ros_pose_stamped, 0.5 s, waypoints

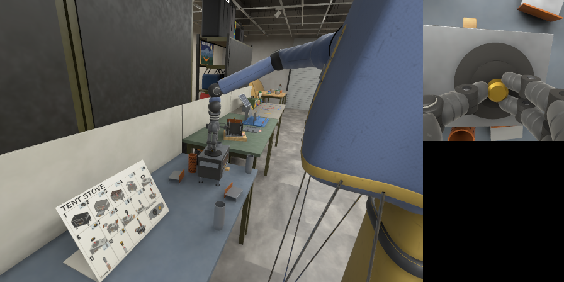R 684 -464 230, -6 8 -99, -16 98 9, 12, tips 0 -16 176, 15 19 178, -15 18 177. Base. Camera 182 664 721, 39 -85 -34, -90 -43 5
pose: {position: {x: 0.6844, y: -0.4637, z: 0.2303}, orientation: {x: 0.083, y: -0.995, z: -0.045, w: 0.024}}
gripper: {position: 0.0123}
thumb: {thumb_x: 0.0000, thumb_y: -0.0164, thumb_z: 0.1758}
index: {index_x: 0.0152, index_y: 0.0192, index_z: 0.1783}
middle: {middle_x: -0.0152, middle_y: 0.0177, middle_z: 0.1771}
base: {forward: 0.0000, left: 0.0000, turn_left: 0.000}

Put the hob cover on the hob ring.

pose: {position: {x: 0.6847, y: -0.4633, z: 0.2306}, orientation: {x: 0.083, y: -0.995, z: -0.046, w: 0.024}}
gripper: {position: 0.0270}
thumb: {thumb_x: 0.0000, thumb_y: -0.0266, thumb_z: 0.1764}
index: {index_x: 0.0152, index_y: 0.0279, index_z: 0.1780}
middle: {middle_x: -0.0152, middle_y: 0.0267, middle_z: 0.1776}
